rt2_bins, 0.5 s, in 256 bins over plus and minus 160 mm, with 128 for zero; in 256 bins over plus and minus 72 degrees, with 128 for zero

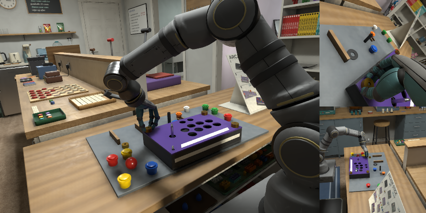R 505 104 80, 0 2 -100, 25 -97 -2, 18, tips 13 23 104, 19 53 105, 5 54 105. Base. Camera -63 377 358, 83 -47 -31, -51 -86 -6

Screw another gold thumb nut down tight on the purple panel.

0 128 128 128 127 128 93 194 126 119 130 129 133 129 128 133 130 128 128 128
